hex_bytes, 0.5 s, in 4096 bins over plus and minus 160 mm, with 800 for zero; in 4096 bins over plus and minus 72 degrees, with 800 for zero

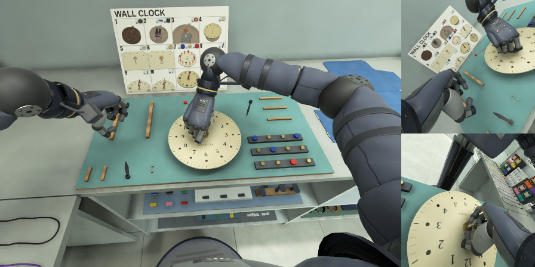R 9 472 342, 1 100 0, -39 0 -92, 9, tips 16 29 106, 18 63 107, 7 43 71, -10 40 64, -21 39 57. L -220 379 305, 0 100 0, -36 0 -93, 11, tips 17 -29 107, 18 -65 108, 7 -44 74, -10 -41 66, -21 -39 60. Camera 518, 0 80 60, 100 0 0

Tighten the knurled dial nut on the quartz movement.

8027D7800800807DE7FFF80A8237E78087DE7F88018017B78028057C78048067CD800800800800800800E29800800800800800800800800800800800800800800800
